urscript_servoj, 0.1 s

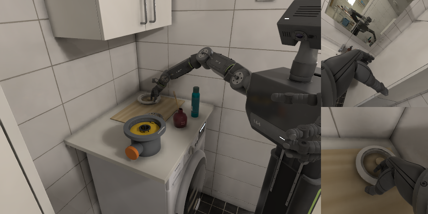R joints 31 102 -74 63 -67 27 -121, 297 -780 942, 37 20 -91, 2 -98 -21, 31, tips 13 9 104, 13 69 105, 5 37 62, -9 34 55, -18 32 50. L joints 10 107 30 137 61 -58 159, 454 250 1393, 78 -62 -12, -61 -79 9, 81, tips 13 10 103, 18 -89 104, 3 -89 105, -11 -90 102, -24 -88 86. Torso joints 763. Base. Camera 704 413 1538, -32 -83 -46, -93 38 -3
servoj([0.5363, 1.7787, -1.3002, 1.1078, -1.1712, 0.4728, -2.1033]) # right
rq_move(157) # right
set_thumb([0.013, 0.009, 0.104]) # right
set_index([0.013, 0.069, 0.105]) # right
set_middle([0.005, 0.037, 0.062]) # right
set_ring([-0.009, 0.034, 0.055]) # right
set_little([-0.018, 0.032, 0.050]) # right
servoj([0.1722, 1.8654, 0.5313, 2.3895, 1.0594, -1.0063, 2.7730]) # left
rq_move(0) # left
set_thumb([0.013, 0.010, 0.103]) # left
set_index([0.018, -0.089, 0.104]) # left
set_middle([0.003, -0.089, 0.105]) # left
set_ring([-0.011, -0.090, 0.102]) # left
set_little([-0.024, -0.088, 0.086]) # left
set_torso([0.763])
set_base([0.000, 0.000, 0.0000])

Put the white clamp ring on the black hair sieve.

servoj([0.5354, 1.7494, -1.3264, 1.0838, -1.1507, 0.4426, -2.1183]) # right
rq_move(211) # right
set_thumb([0.013, 0.022, 0.104]) # right
set_index([0.013, 0.057, 0.105]) # right
set_base([0.000, 0.000, -0.0002])
